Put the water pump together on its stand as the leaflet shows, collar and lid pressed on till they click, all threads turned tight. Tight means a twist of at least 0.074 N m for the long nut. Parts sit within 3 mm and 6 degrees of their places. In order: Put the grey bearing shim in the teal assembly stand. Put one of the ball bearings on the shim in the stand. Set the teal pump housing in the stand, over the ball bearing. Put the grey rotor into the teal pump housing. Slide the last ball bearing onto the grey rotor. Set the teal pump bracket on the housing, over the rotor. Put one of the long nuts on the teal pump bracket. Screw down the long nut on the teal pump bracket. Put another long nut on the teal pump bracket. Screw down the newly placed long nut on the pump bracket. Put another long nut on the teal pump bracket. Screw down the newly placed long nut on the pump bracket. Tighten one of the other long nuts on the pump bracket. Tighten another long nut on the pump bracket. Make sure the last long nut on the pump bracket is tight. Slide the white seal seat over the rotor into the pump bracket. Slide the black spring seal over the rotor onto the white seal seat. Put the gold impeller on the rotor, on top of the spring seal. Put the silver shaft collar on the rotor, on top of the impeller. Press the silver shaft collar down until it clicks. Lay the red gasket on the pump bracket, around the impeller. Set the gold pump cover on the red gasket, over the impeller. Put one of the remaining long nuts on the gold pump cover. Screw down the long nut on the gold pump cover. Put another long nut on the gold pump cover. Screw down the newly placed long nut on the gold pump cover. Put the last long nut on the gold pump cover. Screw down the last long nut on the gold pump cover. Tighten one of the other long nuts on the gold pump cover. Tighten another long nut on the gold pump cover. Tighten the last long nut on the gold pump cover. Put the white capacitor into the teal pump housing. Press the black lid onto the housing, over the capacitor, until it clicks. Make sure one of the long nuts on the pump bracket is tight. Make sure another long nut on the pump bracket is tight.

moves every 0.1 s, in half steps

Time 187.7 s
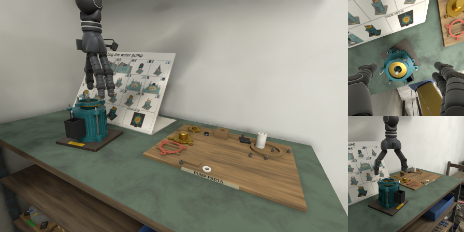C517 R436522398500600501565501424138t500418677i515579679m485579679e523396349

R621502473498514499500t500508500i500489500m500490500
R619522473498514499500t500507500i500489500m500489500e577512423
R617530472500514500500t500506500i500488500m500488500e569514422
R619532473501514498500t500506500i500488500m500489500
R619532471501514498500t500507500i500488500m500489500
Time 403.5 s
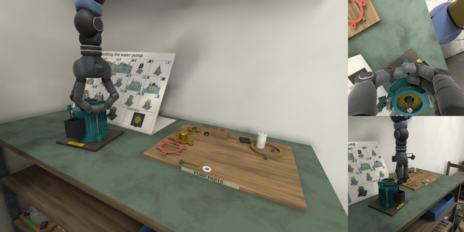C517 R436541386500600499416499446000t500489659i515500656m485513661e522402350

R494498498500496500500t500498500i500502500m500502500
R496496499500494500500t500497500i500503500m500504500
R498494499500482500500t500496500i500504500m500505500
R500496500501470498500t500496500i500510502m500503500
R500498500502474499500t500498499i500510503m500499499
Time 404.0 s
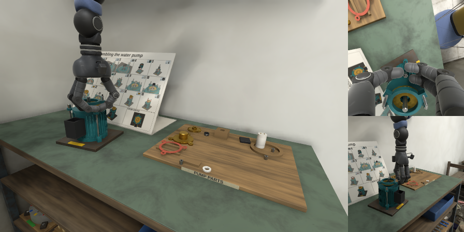C517 R436541386500600500426500433007t500483659i515508657m485518661e521401350

Ri500508503
R499496498500498500500i500505502
hold
hold
R498500499500492500500
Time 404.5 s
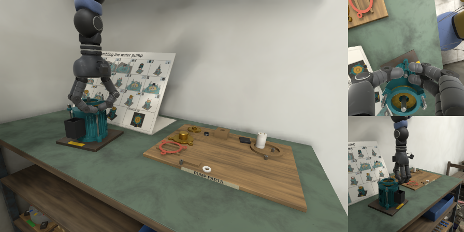C517 R436541386500600500428500431010t500483658i515514660m485516661e522400350

R498502499500480500500t500503500i500498500m500497499
R498500499500482500500t500505500i500496500m500494499
Rt500505500i500496500
Rt500504500i500496500m500495500
Rt500499500i500496501m500501500
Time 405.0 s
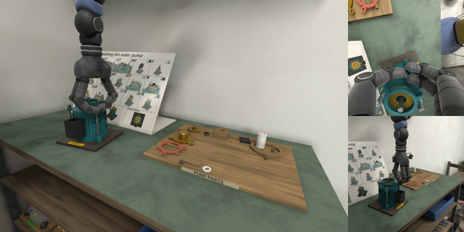C517 R436541386500600500435500424002t500487659i515510660m485513661e521400350

Rt500505496i500497498m500495497
Rt500513491i500491494m500488493
Rt500517488i500489492m500484491
hold
R495498496500516500500t500519486i500493496m500481489e498502501
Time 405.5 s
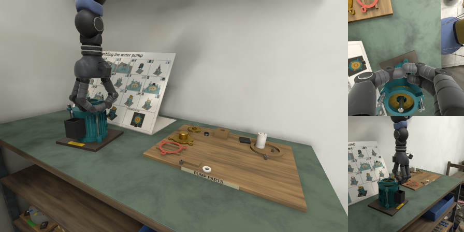C517 R436541386500600500434500425000t500488658i515501655m485513661e521400350

R495498496500536500500t500520485i500493496m500480488
R493498496500546500500t500521485i500493496m500479488
R493498496501548498500i500493496
R493498496501532498500
Rt500518488i500493496m500481489
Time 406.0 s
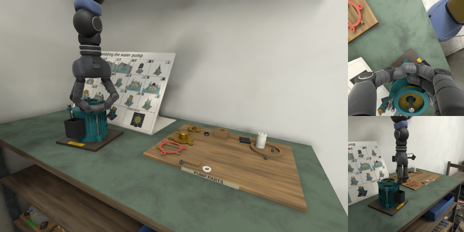C517 R436541386500600500412500452000t500489659i515500655m485514661e522402350

Rt500508495i500497498m500491496
R494500498500498500500t500499500i500501500m500501500
R494498498500496500500t500498500i500502500m500502500
R496496499500492500500t500497500i500504500m500504500
R500496500500464500500t500496500i500505500m500505500e500488500
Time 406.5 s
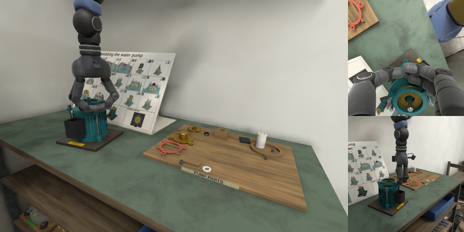C517 R436541386500600500416500446001t500486659i515503655m485516661e522402350

R501496502500430500500m500502500
R501496504500410500500i500507502m500499500e492478506
R503496505500406500500i500507503
R501496504500430500500i500507503m500498499
R502498501500468500500
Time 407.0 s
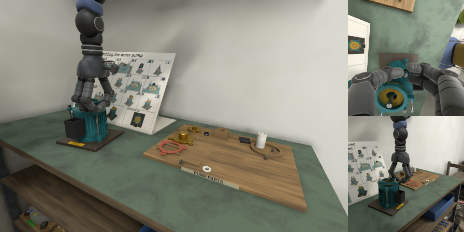C517 R437541387500600500471500404008t500483659i515512658m485516661e520397351

Ri500503502e500494500
hold
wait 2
Ri500501500
hold
R497498497
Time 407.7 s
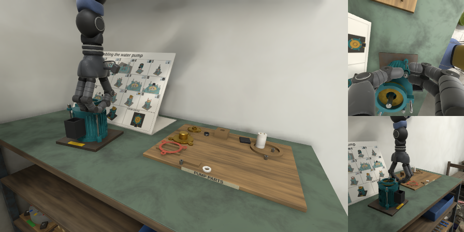C517 R437541387500600500471500404009t500483659i515515660m485515660e520396352

R497500497t500505500i500495500m500495500
Ri500495500
Rt500505500i500495500m500495500
Rt500499500i500495500m500500499
Rt500504496i500497498m500495497
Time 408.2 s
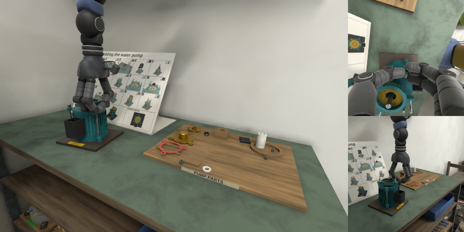C517 R437541387500600500471500404002t500486659i515509660m485513661e520396352

Rt500512491i500492494m500489493
Rt500519487i500488491m500483490
Rt500519487i500489493m500482490
R497498497500506500500t500520486i500492496m500480489
R495498494500530500500t500520486
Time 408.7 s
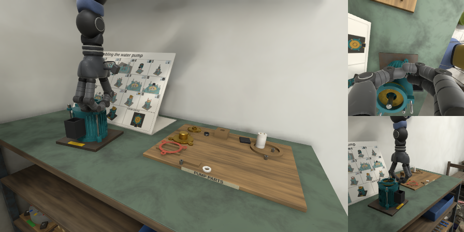C517 R437541387500600500470500405000t500488658i515501655m485513660e520396352

R494498492500554500500i500492496m500479488
R494498492500564500500t500521485m500478488e506520495
R492498491501564498500
R492498493500564500500
R492500493500560500500
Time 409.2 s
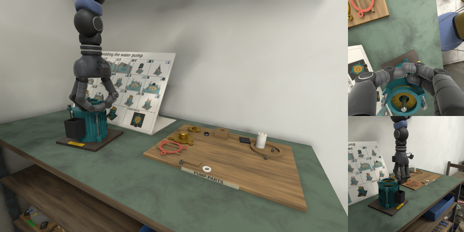C517 R436541387500600500424500435000t500488659i515500656m485514662e522400350

R493500494498536499500i500492494m500477486
Rt500516490i500494497m500482491
R495500494500500500500t500505497i500498499m500494497
R495500494500498500500t500499500i500501500m500501500
R495498494500496500500t500498500i500503500m500502500
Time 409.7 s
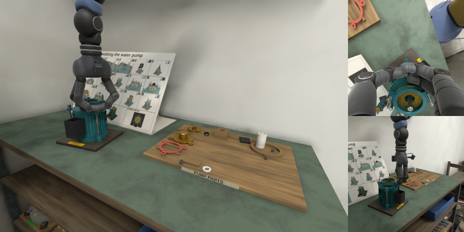C517 R436541386500600500415500447000t500487659i515500656m485513662e522402350

R497496495500486500500t500497500i500504500m500504500
R500496500500456500500t500496499i500506500m500505499e494486505
R501498502500424500500t500496499i500510502m500502499
R501496504500410500500t500499499i500510503m500499499e489476507
R503496505500416500500i500508503
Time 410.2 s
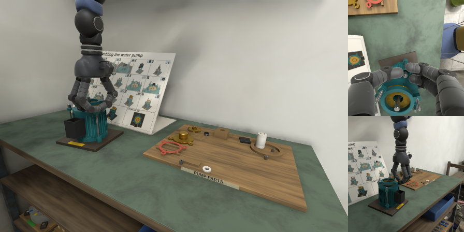C517 R436541387500600500451499413009t500483659i515510658m485518661e520398351

R501496502500450500500t500501500m500498499
hold
Ri500501501
hold
R496498499501506498500m500499500
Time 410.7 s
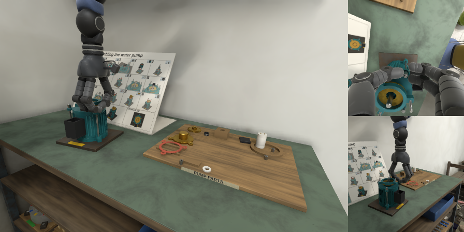C517 R437540387500600499471499404009t500483659i515515660m485516660e520396351

R497500497501530498500
R495502496500546500500t500505500i500495500m500495500
R497502497500532500500m500495500
R499500498500512500500t500505500i500495500m500495500
Rt500499500i500498500m500499499
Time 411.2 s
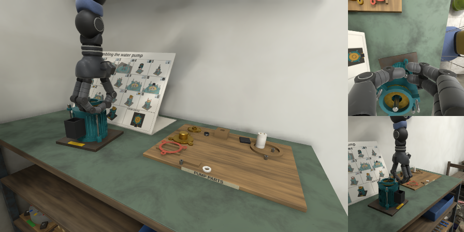C517 R437541387500600499449499414002t500487659i515510660m485513661e521399351

Rt500507495i500495496m500492495
Rt500515489i500489492m500486491
R496498499500506500500t500520486i500486491m500482489
R495498496500528500500t500519486
R493498494500544500500t500520486i500492496m500479488
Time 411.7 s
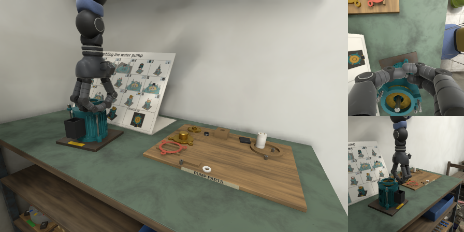C517 R437541387500600499441499419000t500488658i515501654m485514660e521400350

R495498494501530498500
Rt500514490i500495497m500485492e499500504
R497498497500500500500t500504497i500499499m500495498
R497498497500498500500t500499500i500501500m500501500
R497496495500496500500t500497500i500503500m500502500
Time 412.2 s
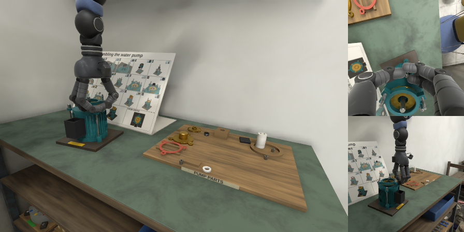C517 R436541387500600500432500427000t500488658i515501655m485514661e521400350

R497494497500494500500t500496500i500504500m500504500
R498496499500488500500i500504500
R498496499500486500500m500501500
R498496499500490500500i500507502m500499499
Ri500508503m500498499
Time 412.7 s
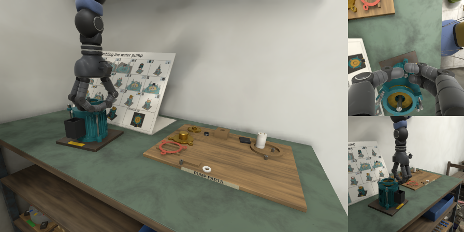C517 R436541386500600499439499421005t500484658i515507656m485517661e521400350

R498498499i500507503
Ri500505503
Rt500497500i500505502m500502500
hold
R496496499i500503501
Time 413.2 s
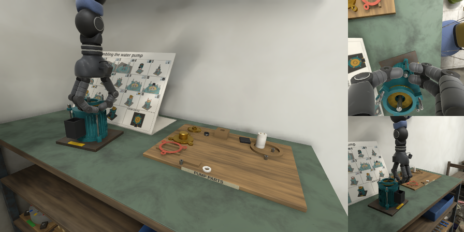C517 R436541387500600499439499421012t500482658i515516660m485517660e521400350

hold
R496490501501494498500
R495464511501472498500
R491440524500448500500
R488436534500426500500e485440508
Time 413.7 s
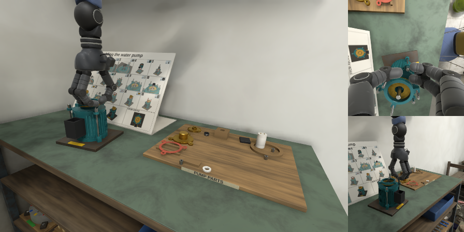C517 R435534389500600500457500410014t500481658i515517660m485518660e520394351

R486442540500410500500e475438513
R485454544500404500500e470448516
R484470545500404500500e467462519
R486486542500406500500e465472521
R488496542500406500500e462476522
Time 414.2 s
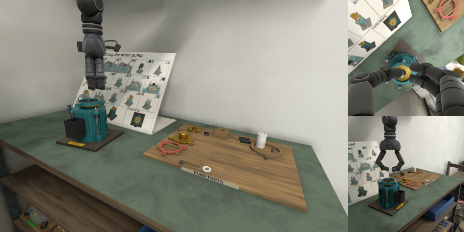C517 R432524401500600500541500409014t500481658i515517660m485518660e511380356

R486506542500408500500e460484524
R486518540500408500500e457492525
R486530540502408501500e452498528
R487536538502414501500e463518525
R488536534502424501500e482544518
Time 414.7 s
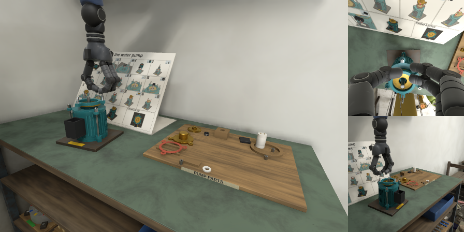C517 R429530413500600499596500472014t500481658i515517660m485518660e499378363

R491532524502442501500e495554511
R497514512502470501500e503536503
R498500501
hold
hold
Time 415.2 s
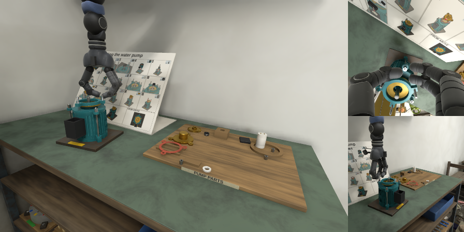C517 R428535416500600500600500498014t500481658i515517660m485518660e499385365

hold
R493508502500476500500
R491516508500454500500e494528507
R492526506500462500500e501542504
R496530501500482500500e496538505
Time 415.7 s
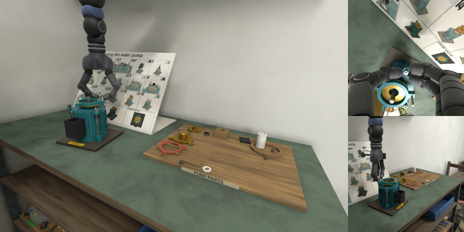C517 R427539418500600500598500521014t500481658i515517660m485518660e498389365

R498518499e494522505
Re502512501
hold
hold
Rt500501500
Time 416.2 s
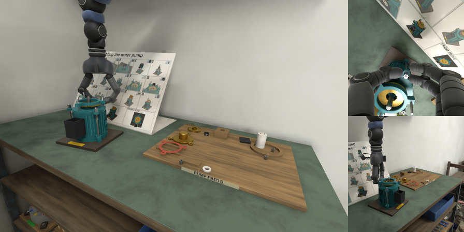C517 R427541418500600500597500523014t500481658i515517660m485517660e498391366

R498496499t500504499i500498499m500498499
Rt500502500i500498500m500498500
Rt500503499i500497499m500497499
Rt500502501i500497501m500497501
Rt500503501i500496501m500496501
Rt500503501i500495501m500496501
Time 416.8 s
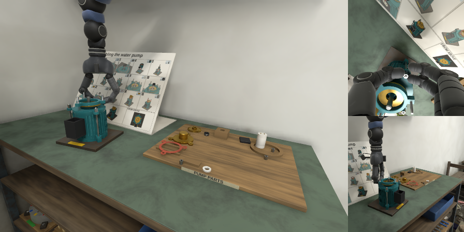C517 R427541418500600500597500523004t500486659i515513661m485513661e498391366

Rt500504500i500495500m500499500
Rt500499500i500498499m500498499
Rt500507495i500494496m500492495
Rt500513491i500490493m500487492
Rt500514491m500486492
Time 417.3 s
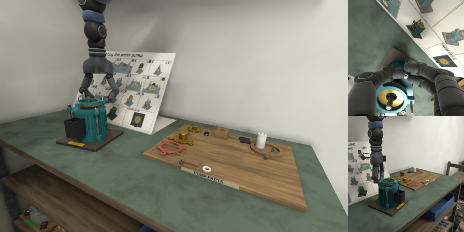C517 R427541418500600500597500523000t500488658i515503656m485513661e498391366

R498496499501504498500t500511493i500496498m500487494
R501496498501526498500t500509495i500500501m500488495
R502496499500550500500m500488494
R505498497500562500500t500510494i500498500m500487493
R503498497500558500500t500513492i500496498m500485492
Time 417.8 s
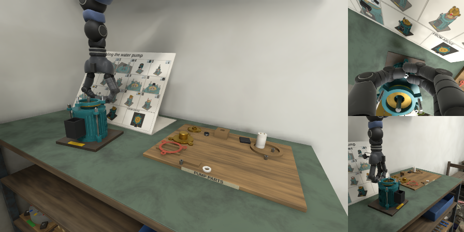C517 R428541418500600500599500486000t500488659i515502656m485513661e500394365

R501498498500536500500t500515490i500495497m500484491
Rt500512492i500496498m500487493
R499498498501500498500t500504498i500499500m500495498
R499498498501496498500t500499500i500502500m500501500
R498498499500496500500t500498500i500503500m500502500
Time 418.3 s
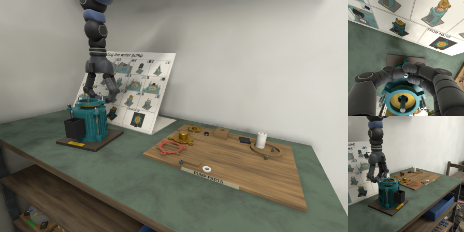C517 R428541418500600500597500478000t500487659i515502656m485514662e502396364

R498496499t500496500i500504500m500503500
R499496498500510500500t500496500i500505501m500504500
R499496498500520500500
R499496498500516500500i500507502m500500499
Ri500507502m500498498
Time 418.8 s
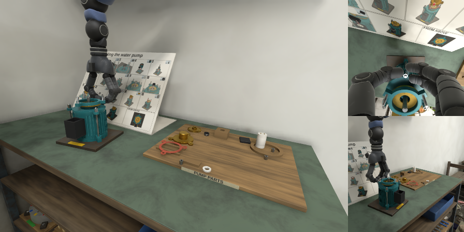C517 R429540418500600500595500468008t500483659i515510658m485517661e503397363

Ri500506502
hold
R497498497501496498500i500502501m500499500
R494498498500474500500t500501500
R492498500500456500500e485484508
